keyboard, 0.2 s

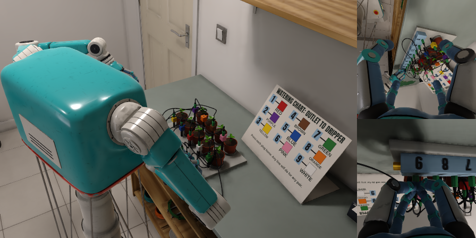R 61 936 973, 64 57 51, -11 -59 80, 1, tips 0 -6 119, 5 0 118, 0 8 121, -10 0 121. L -237 765 1292, 52 84 -16, 1 18 98, 99, tips 0 56 123, 56 0 123, 0 -56 123, -56 0 124. Base. Camera 1003, 0 59 81, 100 0 0

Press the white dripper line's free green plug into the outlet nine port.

R> r6 w1 x1
